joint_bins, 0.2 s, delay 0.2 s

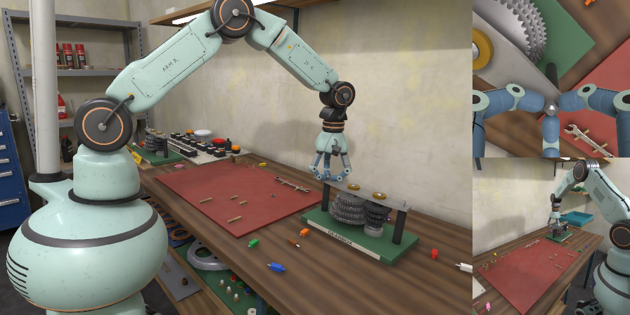R joints 39 39 82 6 53 -129, 441 -364 926, 0 0 -100, 5 100 0, 17, tips 0 -17 132, 15 8 132, -15 8 133. Torso joints 276. Base. Camera -362 -630 1246, 76 58 -30, 61 -79 1

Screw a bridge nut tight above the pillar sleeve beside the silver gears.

128 128 128 128 128 200 16 128 126 127 129 128 127 127 128 127 128 128 128 128
